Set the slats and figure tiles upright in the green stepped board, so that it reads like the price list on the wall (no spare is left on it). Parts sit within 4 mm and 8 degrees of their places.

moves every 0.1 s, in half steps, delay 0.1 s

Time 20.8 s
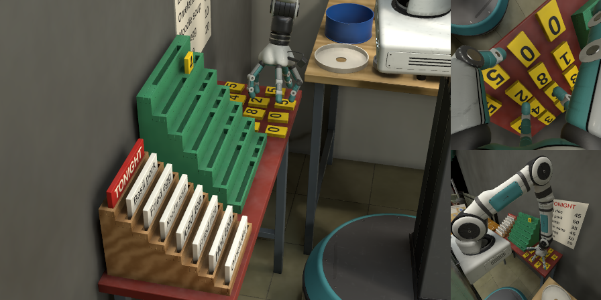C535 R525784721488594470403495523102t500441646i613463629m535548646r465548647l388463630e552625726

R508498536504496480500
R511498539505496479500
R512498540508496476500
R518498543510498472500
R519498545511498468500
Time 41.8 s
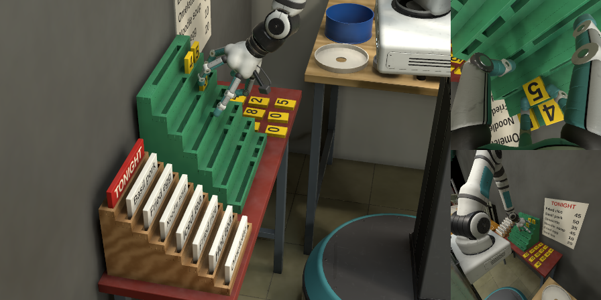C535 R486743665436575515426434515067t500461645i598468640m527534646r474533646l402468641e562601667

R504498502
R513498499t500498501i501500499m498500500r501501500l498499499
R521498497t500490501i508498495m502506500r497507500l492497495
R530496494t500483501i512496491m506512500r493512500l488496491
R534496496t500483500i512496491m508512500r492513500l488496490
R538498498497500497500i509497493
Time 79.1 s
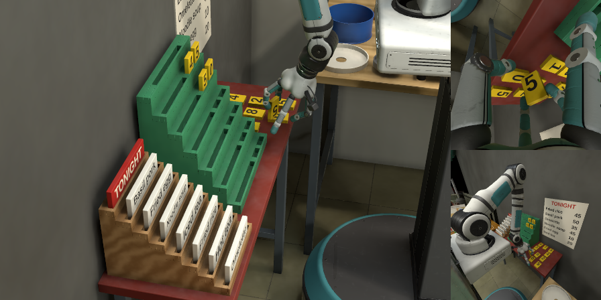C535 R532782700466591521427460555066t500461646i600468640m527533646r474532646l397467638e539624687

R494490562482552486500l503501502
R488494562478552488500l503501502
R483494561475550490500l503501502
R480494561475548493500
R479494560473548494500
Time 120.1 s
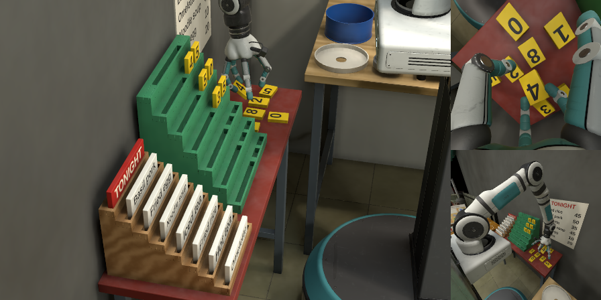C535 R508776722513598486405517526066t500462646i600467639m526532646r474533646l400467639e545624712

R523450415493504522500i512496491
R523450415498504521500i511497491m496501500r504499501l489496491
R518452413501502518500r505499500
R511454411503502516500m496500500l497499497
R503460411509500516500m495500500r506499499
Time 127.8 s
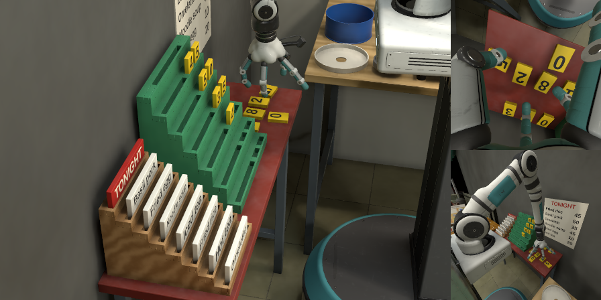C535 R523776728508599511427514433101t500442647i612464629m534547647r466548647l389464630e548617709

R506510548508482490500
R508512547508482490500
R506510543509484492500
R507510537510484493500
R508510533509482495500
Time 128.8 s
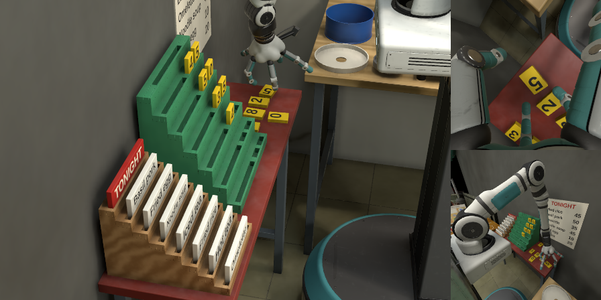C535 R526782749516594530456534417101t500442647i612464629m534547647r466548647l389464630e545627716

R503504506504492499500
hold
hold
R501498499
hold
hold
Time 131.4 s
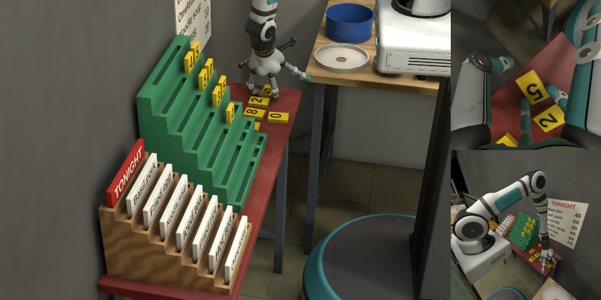C535 R525791749514593535464537415073t500457647i610464632m527536647r473536647l392465633e540635717

R504486504
R505482506
R505482506
R504484507
R504488507
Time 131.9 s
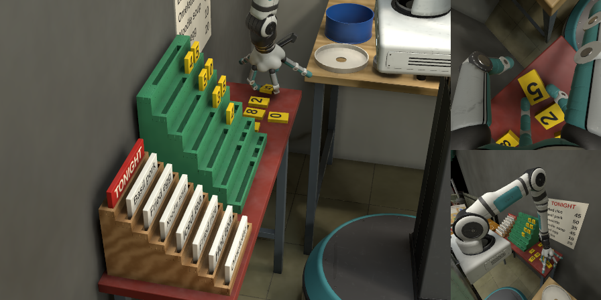C535 R526788751514593535464538415073t500457647i611464631m527536647r473536647l392465633e542632717

R504492504
hold
hold
hold
Rt500503499i499500501m497497499r503498499l499500499
R500496500t500504499i497501503r503497499l501500501
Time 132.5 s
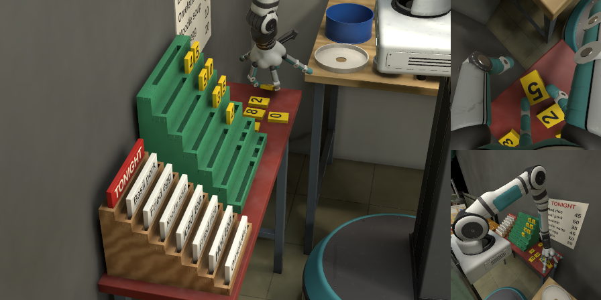C535 R526786752514593535464538415073t500457647i611464631m527536647r473536647l392465633e543631717

R503490500t500505499i496502504m496496499r504496499l502501502
R503484497500502500500i495502504l502501501
R501472486494514503500l502501501
R496464471488526508500
R489458456484532512500t500498501i506498495m497500500r503500500l492497493
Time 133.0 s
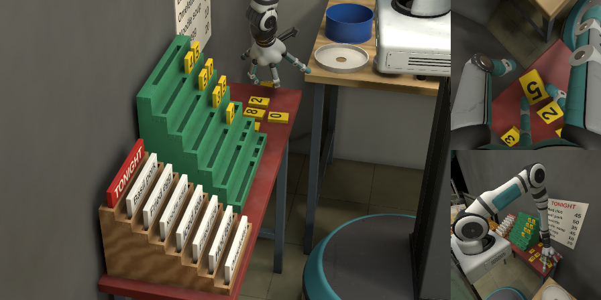C535 R526783750515593533460536416066t500462646i604466637m526533646r473533646l395466636e544627716

R486458445484534512500r504500500
R485460436482536513500
R484460428481536515500t500499500m496500500r505499500
R481458423481538515500i504499497l499500499
R481458417481538517500i504499496m495500500r505499500
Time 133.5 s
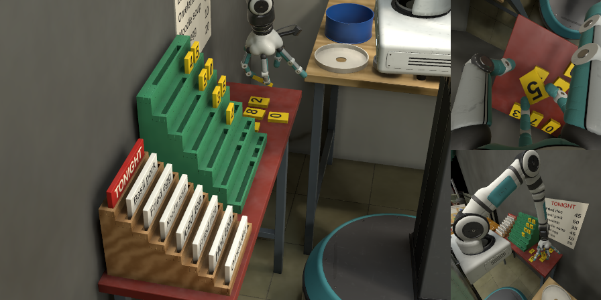C535 R521771732510599512429516432068t500460647i609465633m527533647r474534647l388463629e551614709

R483458407485540525500i504499496m494500500r506499500
R485460403489542529500m494499499
R489468407493538531500m494499499r506499499
R496476418498532531500m493498498
R500478422498530531500r507498498
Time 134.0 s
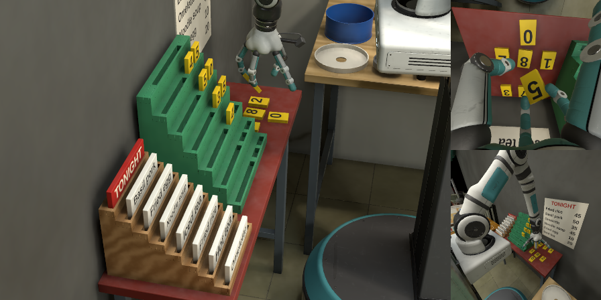C535 R516762710491600503409492458068t500459646i613464629m526534647r474534648l387463629e558605698

R500478419493532534500m493498498
R499478415491532535500m492499499r508498498
R490478412489534532500
R481480420487536528500r508499498
R476488432489534518500m491498498
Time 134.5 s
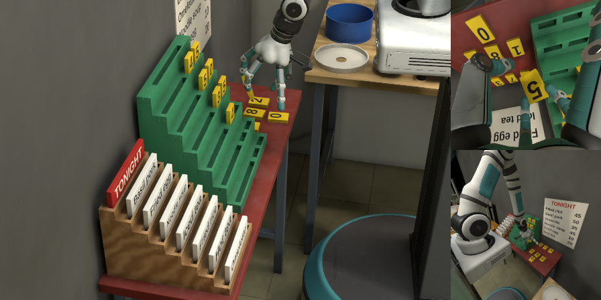C535 R514756688463593505408464488067t500459646i613464629m526534647r474533647l387463629e562600684

R477494445491530508500r509499498
R481500461493526501500m490498498
R486504472493522498500
R491504484493516498500m490498498
R492504491496510498500r510499498
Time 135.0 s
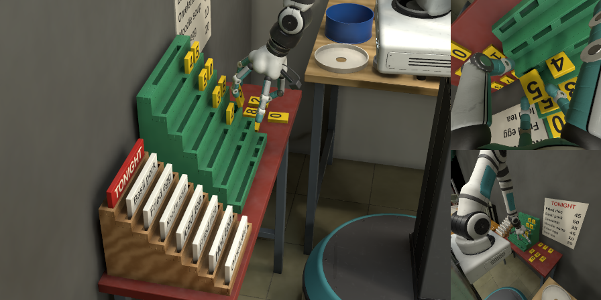C535 R508756675458590510411457516067t500459646i613464629m526533647r474533647l387463629e561601673

R497502497499506499500m489498498
hold
Rr511499498
R503498503m488498498
R501500504
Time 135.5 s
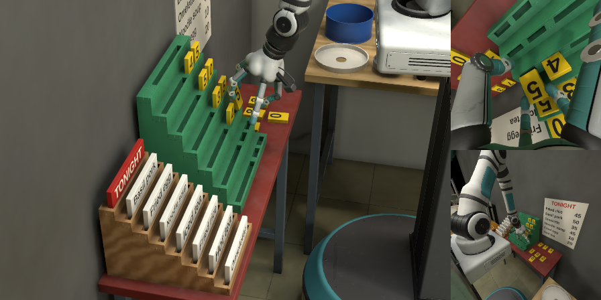C535 R506756673459591511412458522067t500459646i613464629m526533647r474533647l387463629e560602672

R497506508500498503500
R494512511500496506500r512499498
R494512508500496506500m487498497
R496510504
R494506503r513499498
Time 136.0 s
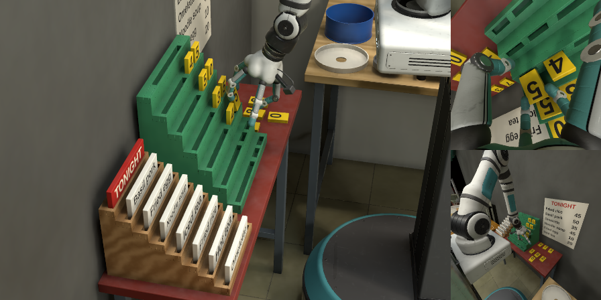C535 R505759675457590510413455520067t500459646i613464629m525533647r474533647l387463629e557604673

R490502504m487498497
R496502504m486498497
R501504501
R511506501r514498497
R520508498
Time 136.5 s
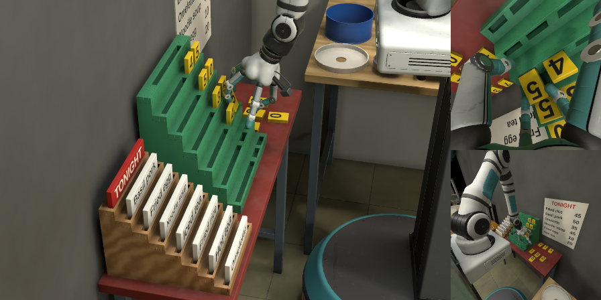C535 R503760675456589510413455520067t500459646i613464629m525533647r475533647l387463629e556605673

R519510497m485497497
R514512498m485497497
R508510500r515498497
R504506502
R504502502m484496497
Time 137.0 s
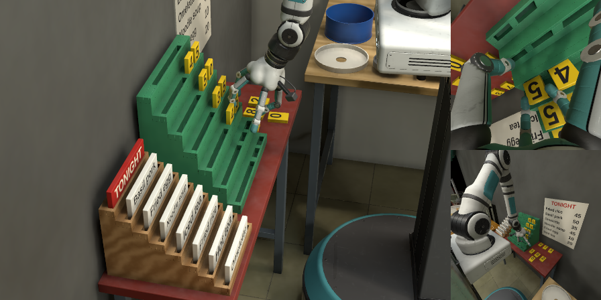C535 R507763674456589510413455520067t500459646i613464629m525534647r475533647l387463629e554607672

hold
Rm484496496
Rm483496496r515497497
Rt500498500m484497496r514499497
R511500501t500494500m487500496r512502497
R523500498t500491500m489504497r510506498
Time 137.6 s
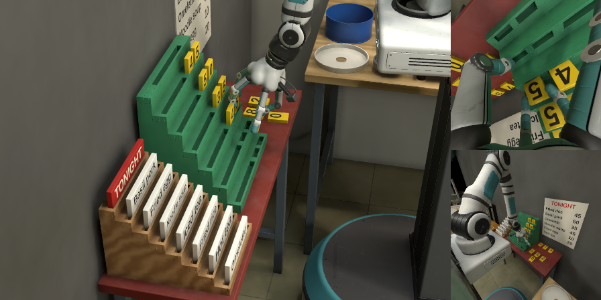C535 R507763674456589510413455520068t500459646i613464629m525534647r475534647l387463629e553608672

R530498497t500489500m492508497r507509498
R534496496t500489500m495510498r504511498
R538494498497500500500t500490500m498509498r501511498
R533494500496498498500m511506501r489506501
R522500515493494495500m512503502r488502501
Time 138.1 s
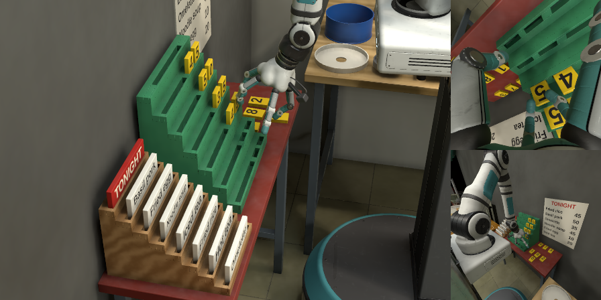C535 R514763673456590509413456520089t500444647i613464629m520546645r479547645l387463629e555606670

R516506529489492494500m511500502r490498501
R513508545488494492500
R514508552489494491500
R511508560490494492500
R508510568492496491500
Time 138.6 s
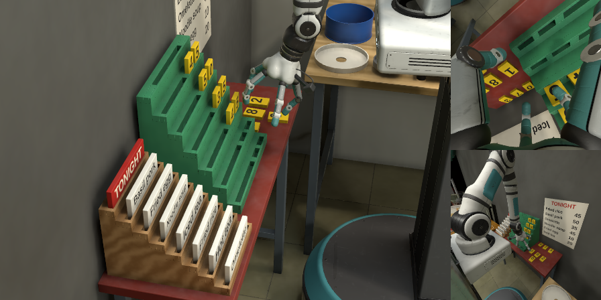C535 R519765681462592499409463518101t500441647i613464629m534548647r466547646l387463629e554606682

R499510579498498486500
R487512587505502482500
R472514585511506476500
R462516575516508472500
R456514567518508473500
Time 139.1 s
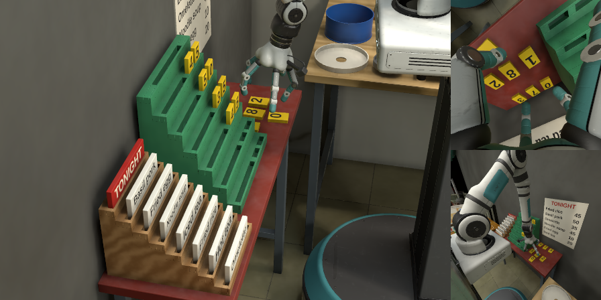C535 R517769702476597499405476519101t500441647i613464629m534548647r466547646l387463629e553609698

R453512564520508474500
R447516564521508478500
R447522561522508483500
R452528551523508490500
R460528539523506498500
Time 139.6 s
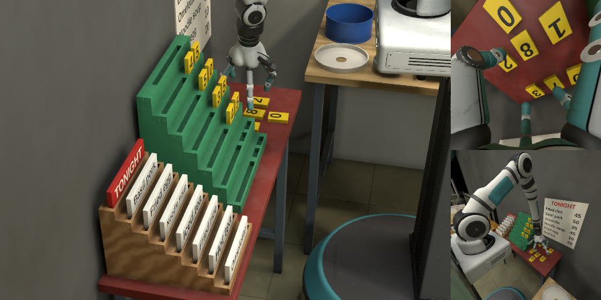C535 R505774720498598517403494523101t500441647i613464629m534548647r466547646l387463629e545619700

R470526524518502502500
R480520513514502504500
R490516507511502503500
R497510503507500502500
R497504500
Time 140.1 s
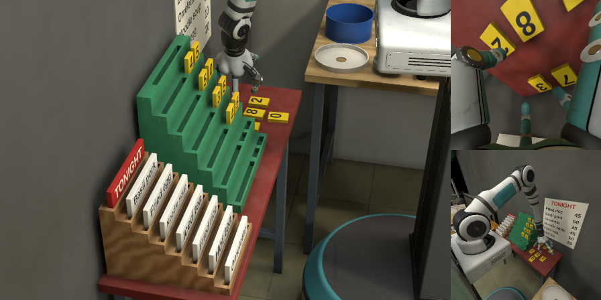C535 R498781728499595532404490526101t500441647i613464629m534548647r466547646l387463629e538628699

R500500500
hold
hold
R501512499
R503526497503500500500
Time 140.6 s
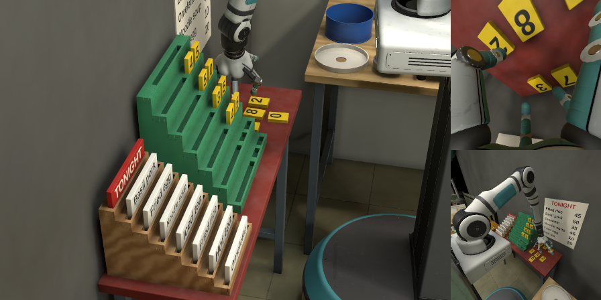C535 R497782728499594533404490525101t500441647i613464629m534548647r466547646l387463629e538629699

R503528497
R504522499
R508512500
R514504501
R524500500
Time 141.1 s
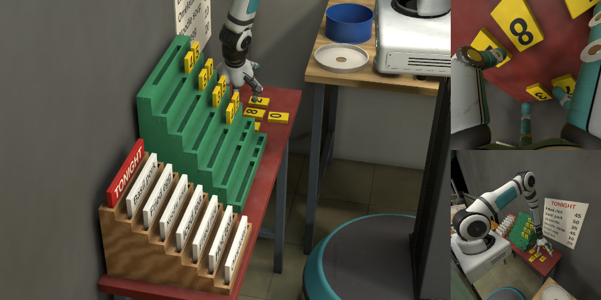C535 R498788727499594534404489525101t500441647i613464629m534548647r466547646l387463629e535634698

R534500499
R534498499
R530498500
R521498500
R514498501
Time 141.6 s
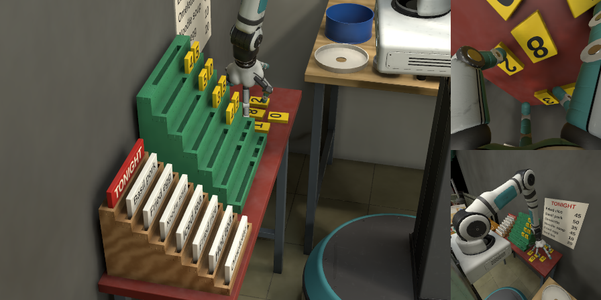C535 R506788727499594534404489525101t500441647i613464629m534548647r466547646l387463629e536632699

R504494502
R499490501
R497482500499500499500
R503476494496500496500
R515478481492500491500
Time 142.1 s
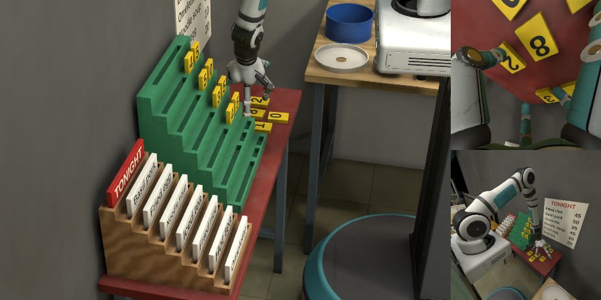C535 R506785726499594534404490525101t500441647i613464629m534548647r466547646l387463629e537630699

R529488466487500485500
R536496454482500484500
R538500447482500484500
R538502441480500483500
R536502438478500485500
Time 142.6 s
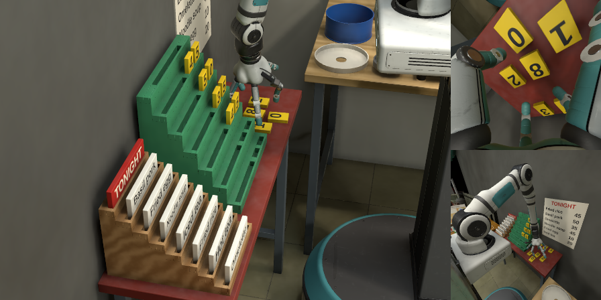C535 R514783715512597521403507525101t500441647i613464629m534548647r466547646l387463629e539626696

R531502436477502486500
R529502439475502485500
R522502447477502486500
R519504458478504488500
R513504475482502492500
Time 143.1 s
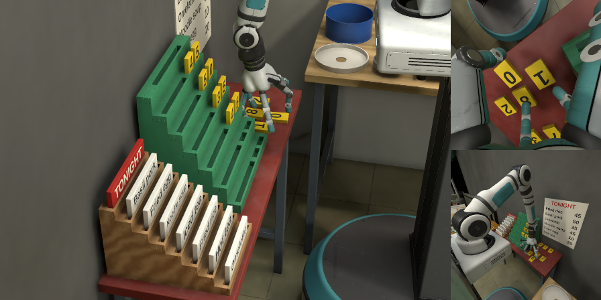C535 R521784698525597501406524524101t500441647i613464629m534548647r466547646l387463629e538627693

R506502489487502495500
R502498496
hold
hold
hold
hold
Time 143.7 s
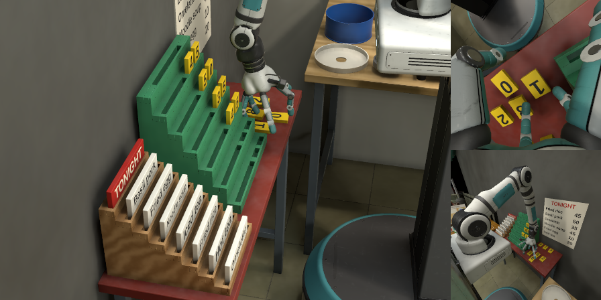C535 R522785695528596493407529523101t500441647i613464629m534548647r466547646l387463629e537628694

hold
R503500503
hold
R503498503
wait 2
R499510501500496500500t500502500m499499500r501498500
R496520501500494500500t500505500m497496500r503495500
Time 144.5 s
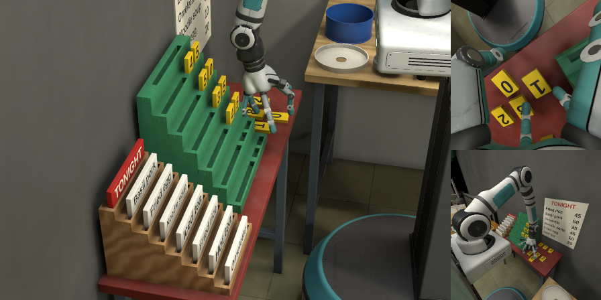C535 R522785695528596493407529523101t500441647i613464629m534548647r466547646l387463629e537628695

R496524501499494499500t500509500m495493500r505493500
R496524501499496501500t500511500m494491500r506491500
R499520501t500511500m493490500r507491500
R500514503t500501500m499499500r501499500
R500508503500500500500t500501500i498500502m499499500r501499500l501500501
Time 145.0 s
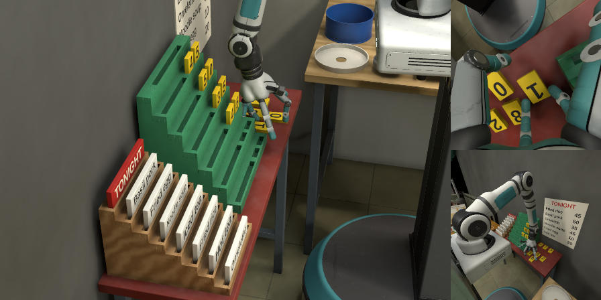C535 R521791695528596494406529519080t500453647i613464629m528539647r472539646l387463629e534634695

R501504501t500501500i497500502m500500499l502501502
R500502500i497501503m499499500r501499500l503501503
hold
hold
Ri499500501m499500500r502500500
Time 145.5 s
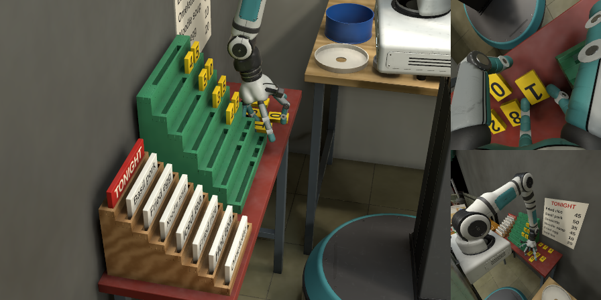C535 R520792696528596494406529519075t500455647i610464632m527536646r472536646l390464632e534635695

R506496500
R506490500t500501499
R506484500t500501500
R508482500i501500499r501499500
R510482499
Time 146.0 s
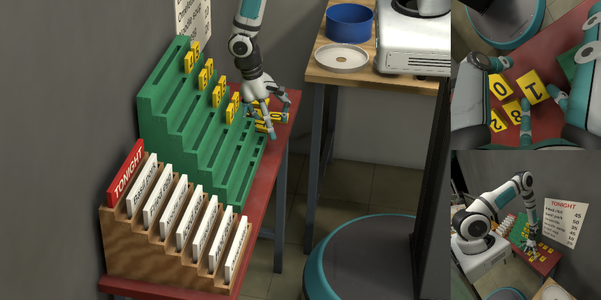C535 R521790695528596494406529519074t500456646i610464632m527536646r473537646l390464632e535633695

R510482499i500500499
R508486500i499500501
R506492500
R504496502
R503496500i500500499
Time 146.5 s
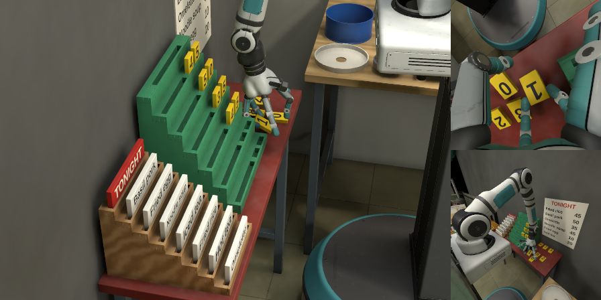C535 R523787695529596494406529519074t500456647i610464632m527536646r473536646l390464632e536630694

hold
hold
hold
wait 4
Rt500503499i504499497m498498500r502498500l502501502
R504492502i502500499m497498500r503497500l504501503
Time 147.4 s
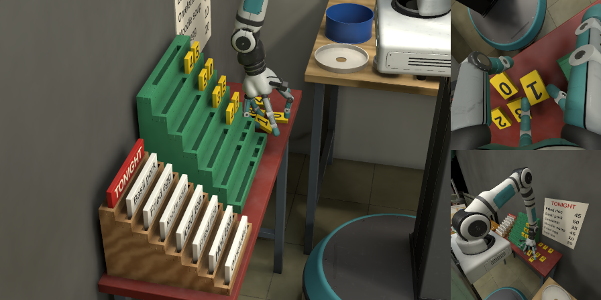C535 R523787695529596494406529519073t500456647i606465635m527536646r473536646l390464632e536630694

R506482500500500503500t500504499i500500499m497497499l505501504
R513464496499502514500i498500501m497497499r503497499l504501503
R520450490499504525500t500502500i497501502m497497499r503498499l505502504
R520446477503504533500i494502504
R513452461505504536500t500501500i494502504l504501503
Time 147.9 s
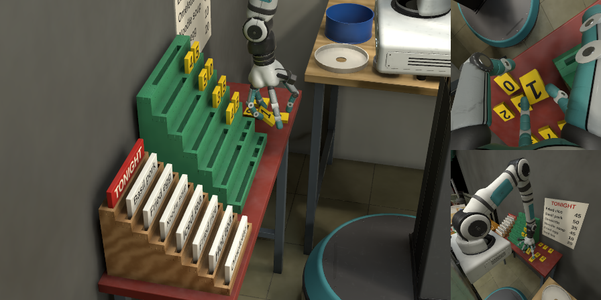C535 R526779693516599494404517521067t500460646i605466636m527533646r474533646l397466637e542621694

R500462446508500536500i494502504
R492472443510498534500
R487478441508498533500
R486480443504498531500
R480478440501498531500i499500501
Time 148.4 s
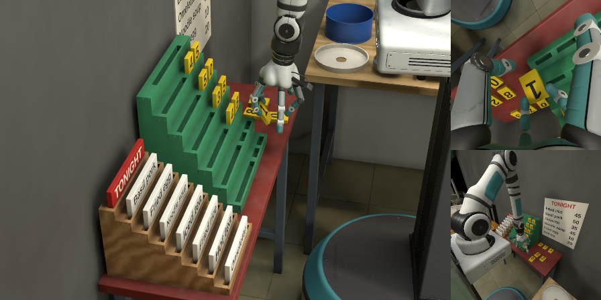C535 R523771679484599502403484520066t500461646i598468640m527533646r474533646l400467639e551609681

R478478434501498531500
R472484433504500529500
R468490438505502523500
R473498452505504517500
R479504468505504512500
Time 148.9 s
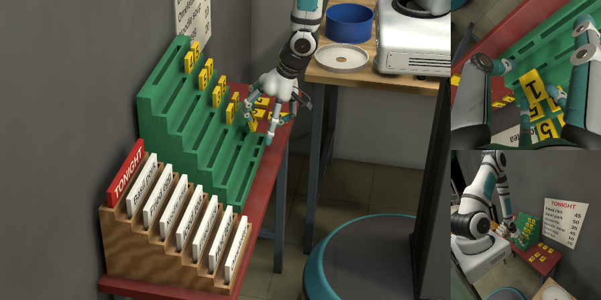C535 R515767662460592505411460520066t500461646i598468641m527533646r474533646l400467639e554608665

R487508482505502506500
R492506491504502504500
R497502497503502503500
hold
hold
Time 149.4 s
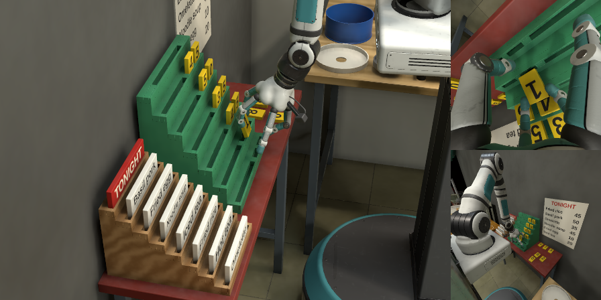C535 R512768658456589510413455520066t500461646i598468641m527533646r474533646l400467639e553612658

hold
R497506503500500503500
R490514504501502507500
R491516505
R496512504
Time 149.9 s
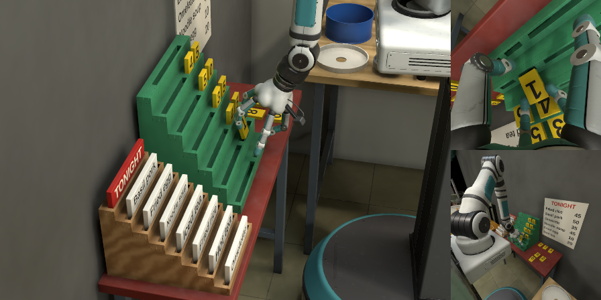C535 R510771659453588511415452521066t500461646i598468641m527533646r474533646l400467639e551615657

R494504503
R493500504
R496502504
R500504503
R510506499r503499500
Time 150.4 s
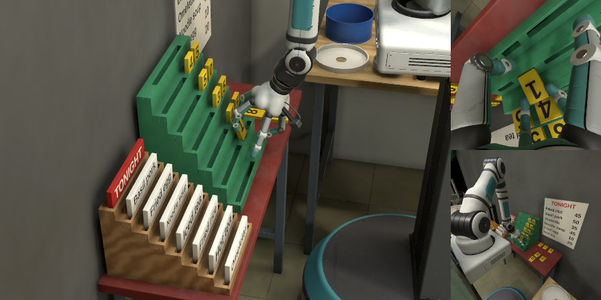C535 R508772659453588511415452521066t500461646i598468641m527533646r474533646l400467639e550616657

R520508498
R520510498
R514510498
R507510499
R504506502
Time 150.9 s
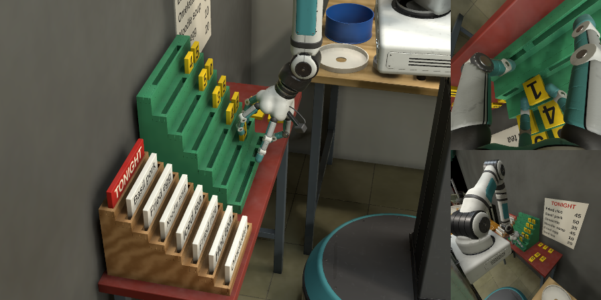C535 R512775658453588511415452520066t500461646i598468641m527533646r474533646l400467639e549618655

hold
hold
R513500499t500498500i501500499m498501500r502500500l499500499
R521500497t500491501i507498495m502507501r498506500l494498495
R530498494t500483501i512496491m506513501r493512500l491497493
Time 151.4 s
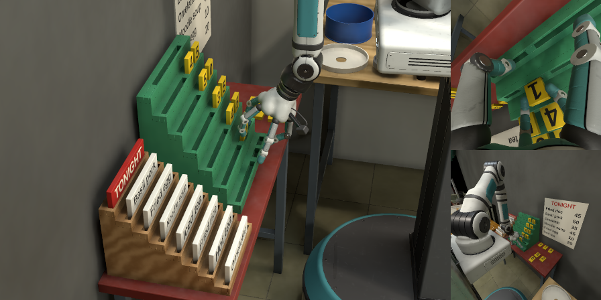C535 R513776658453588511415452521068t500460646i598468641m527533646r473533646l399467639e548619654

R534496493t500483501i512496491m508513500r492514500l489497491
R534494493i510497492
R531492499497500497500
R525496515494496487500m501502500r499502500
R519502536488494478500
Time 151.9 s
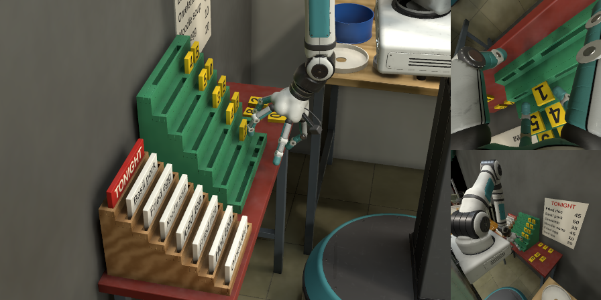C535 R521775656455589510414454521101t500442647i613463629m535547646r466547647l388464630e551618651

R521506553489494473500
R520506560493494471500
R518504562496496469500
R518504559497500470500
R518502559497500470500
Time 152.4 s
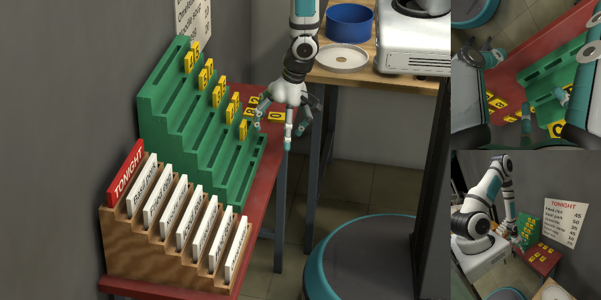C535 R527777671480598501404480519101t500442647i613463629m534548647r466548647l388464629e548614670

R515502559496500469500
R517504563495500467500
R517506566492500467500
R515508570489500467500
R513510574490498466500
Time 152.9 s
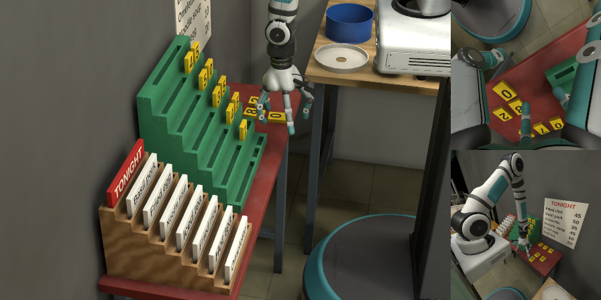C535 R532778687509599496402510519101t500442647i613463629m534548647r466548647l388464629e545615687

R512514578493498466500
R509516578496496466500
R505514565499496469500
R502512547503496473500
R500510527502496482500
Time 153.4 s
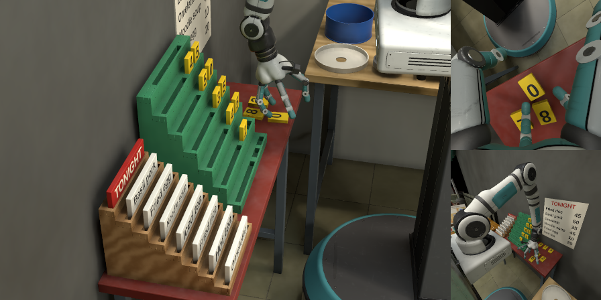C535 R534782706539592491409540515101t500442647i613463629m534548647r466548647l388464629e540626703

R501506513502496487500
R503502506
R501500501
hold
hold
hold
